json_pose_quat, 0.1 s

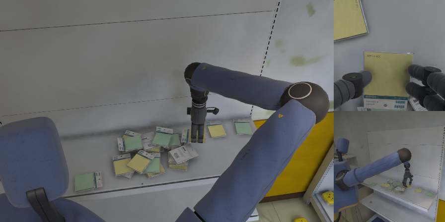R 788 -132 87, 3 -2 -100, -97 -23 -3, 52, tips 0 -38 176, 15 37 178, -15 37 178. Base. Camera -138 -337 1082, 69 27 -67, 35 -94 -1
{"arm": {"position": [0.788, -0.132, 0.087], "rotation": [0.000, -0.785, 0.619, -0.020], "gripper": 0.052, "thumb": [0.000, -0.038, 0.176], "index": [0.015, 0.037, 0.178], "middle": [-0.015, 0.037, 0.178]}, "base": [0.000, 0.000, 0.000]}

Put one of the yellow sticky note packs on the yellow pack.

{"arm": {"position": [0.816, -0.151, 0.078], "rotation": [-0.003, -0.676, 0.737, -0.019], "gripper": 0.037, "thumb": [0.000, -0.030, 0.174], "index": [0.015, 0.031, 0.177], "middle": [-0.015, 0.030, 0.177]}}
